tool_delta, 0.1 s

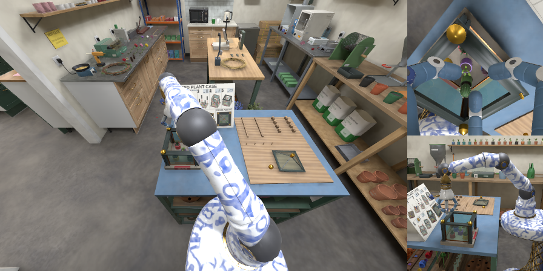R -148 521 526, -1 100 0, 96 1 27, 36, tips 0 -26 132, 22 12 132, -22 13 133. Base. Head 0 49. Camera 1604, 0 75 66, 100 0 0

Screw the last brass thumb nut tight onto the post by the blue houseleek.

R471544504500500483501t500500501i501500500m500501500 E499500
